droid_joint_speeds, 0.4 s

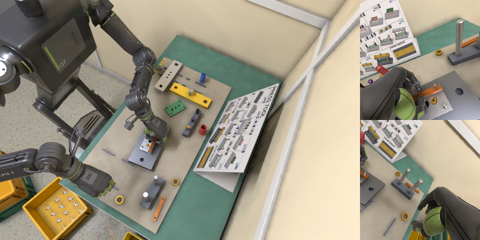R joints 65 78 -63 120 63 -65 40, 460 -328 177, 0 0 -100, 100 8 0, 14, tips 15 26 125, 15 67 125, 6 43 74, -10 41 66, -21 39 60. L joints 47 5 -61 91 15 -87 76, 507 -74 59, -2 -24 -97, -99 -14 6, 3, tips 18 -33 107, 19 -56 109, 7 -45 63, -10 -43 56, -22 -42 51. Torso joints 474. Base. Camera 719 -380 972, -16 44 -88, 89 46 7

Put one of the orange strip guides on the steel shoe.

[0.00, 0.00, 0.00, 0.00, 0.00, 0.00, 0.00, 0.85, 0.000, 0.000, 0.000, 0.000, 0.000, 0.000, 0.000, 0.000, 0.000, 0.000, 0.000, 0.000, 0.000, 0.000, 0.000, 0.00, 0.00, 0.00, -0.01, 0.00, 0.00, 0.00, 0.93, -0.001, 0.026, 0.016, -0.004, -0.033, 0.016, 0.000, 0.000, 0.000, 0.000, 0.000, 0.000, 0.000, 0.000, 0.000, 0.000, 0.000, 0.000, 0.000]
